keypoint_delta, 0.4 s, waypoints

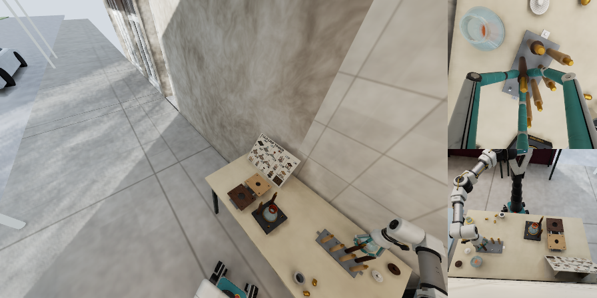R 769 995 201, 0 100 0, -87 0 -49, 17, tips 0 -13 199, 14 8 199, -13 8 199. Base. Camera 1150, 0 71 70, 100 1 0

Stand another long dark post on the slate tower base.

R472450532486500493511500508t500507498i489495496m510493495 B500500501
